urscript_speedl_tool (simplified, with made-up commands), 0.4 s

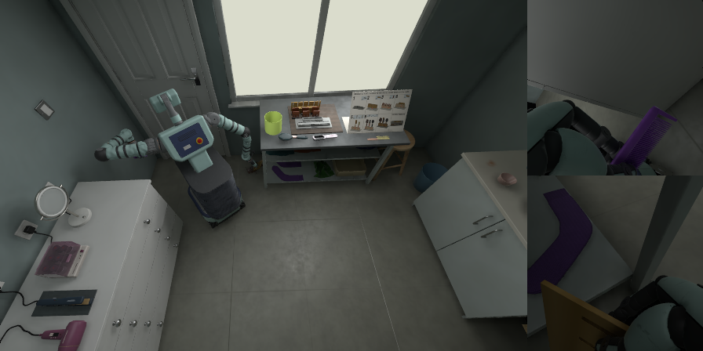R -138 1782 1375, 20 78 59, 49 44 -75, 0, tips 12 34 104, 18 46 105, 3 46 105. L -1057 1361 1155, 16 97 20, -25 -15 96, 0, tips 13 -31 104, 18 -41 105, 4 -42 105. Base. Camera 1996, -3 82 57, 100 4 0

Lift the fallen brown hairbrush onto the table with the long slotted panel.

right: speedl(in_tool([0.013, -0.016, -0.025, 0.00, 0.00, 0.00]), a=5)
right: rq_move(255)
right: set_thumb([0.000, 0.000, 0.000])
right: set_index([0.000, 0.000, 0.000])
right: set_middle([0.000, 0.000, 0.000])
left: speedl(in_tool([0.000, 0.000, 0.000, 0.00, 0.00, 0.00]), a=5)
left: rq_move(255)
left: set_thumb([0.000, 0.000, 0.000])
left: set_index([0.000, 0.000, 0.000])
left: set_middle([0.000, 0.000, 0.000])
set_base([0.000, 0.000, 0.000])
